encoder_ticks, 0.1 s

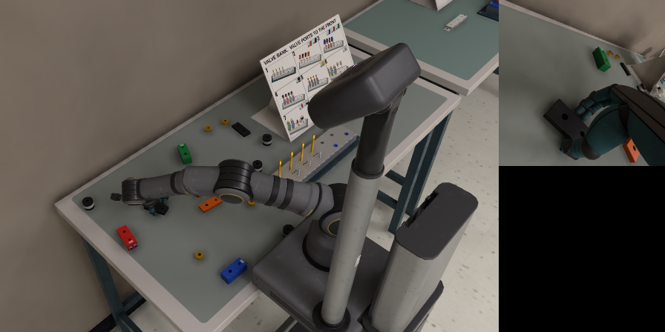R joints -44 63 -21 62 -20 65 110, 556 188 12, 1 0 -100, 39 -92 0, 40, tips 13 13 104, 20 65 105, 5 66 105. Torso joints 585. Base. Camera -310 700 1173, 48 -51 -71, -73 -69 0
1551,2769,1811,2751,1820,2785,3302,40,13,13,104,20,65,105,5,66,105,585,0,0,2048

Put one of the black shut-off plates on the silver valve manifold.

1549,2767,1811,2751,1822,2790,3305,23,13,28,102,20,58,104,5,59,103,585,0,0,2048
